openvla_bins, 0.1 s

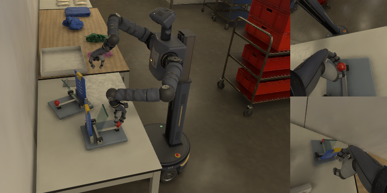R -313 -197 1811, -7 82 56, -99 -12 5, 30, tips 15 24 124, 24 69 125, 6 69 125, -10 40 66, -21 39 60. L -168 161 1721, -27 91 31, -58 10 -81, 27, tips 22 -24 125, 23 -68 126, 5 -64 125, -11 -43 56, -22 -42 51. Base. Camera 1986, 5 -82 -56

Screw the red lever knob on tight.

128 128 128 128 128 128 79 128 128 128 128 128 128 128 128 128 128 128 128 128 128 128 128 128 128 129 128 128 74 130 132 129 128 126 128 128 126 128 128 128 128 128 128 128 128 128 128
